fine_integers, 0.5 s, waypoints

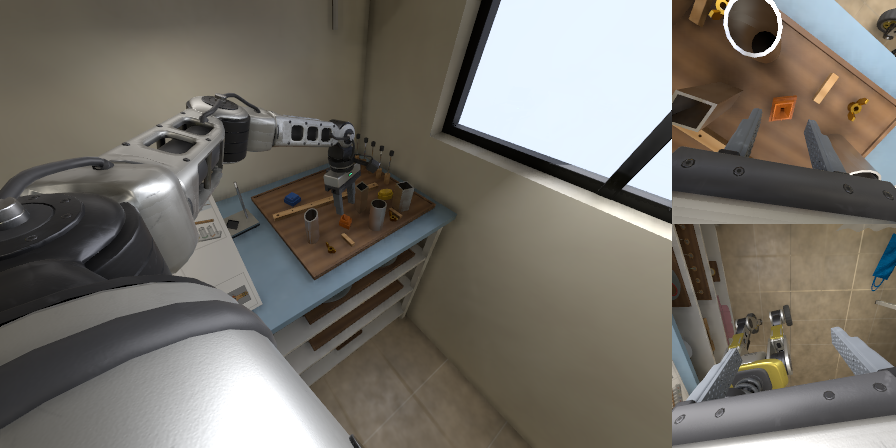R 250 -205 405, 0 0 -100, 0 -100 0, 110. L 526 414 90, 2 -13 -99, -99 -16 0, 53. Base. Head 43 44. Camera 100 56 539, 53 49 -69, 68 -73 0
24977,-20493,40517,31416,-7,3,11000,52560,41375,8995,23202,-19836,1440,5308,0,0,0,7508,7601

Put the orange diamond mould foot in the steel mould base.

24978,-20495,40516,31416,-7,2,11000,52607,41461,3179,23353,-19799,1463,5308,7,1,0,7502,7600
